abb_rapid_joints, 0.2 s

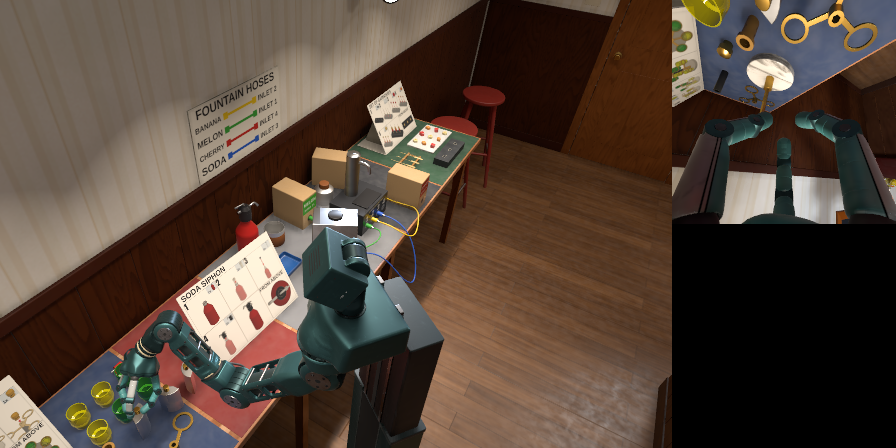R joints 40 39 104 28 -103 -140, 536 -193 1098, 35 57 -74, -70 69 20, 32, tips 0 -24 153, 21 12 152, -21 12 153. Torso joints 704. Base. Camera 339 588 2286, -32 -70 -64, -92 38 4
MoveAbsJ [40.4,39.1,103.8,28.3,-103.2,-140.2], vmax, fine, tool0;
g_MoveTo 32.0;
Set_thumb [0.0,-24.3,152.5];
Set_index [21.1,12.2,152.3];
Set_middle [-21.0,12.1,152.7];
Set_torso [704.4];
Set_base [0.0,0.0,0.0];

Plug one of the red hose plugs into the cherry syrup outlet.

MoveAbsJ [40.6,39.1,103.7,28.4,-103.1,-140.3], vmax, fine, tool0;
g_MoveTo 32.2;
Set_thumb [0.0,-23.7,152.4];
Set_index [21.3,12.0,152.2];
Set_middle [-21.1,12.1,152.6];
Set_base [62.1,-3.3,-6.5];
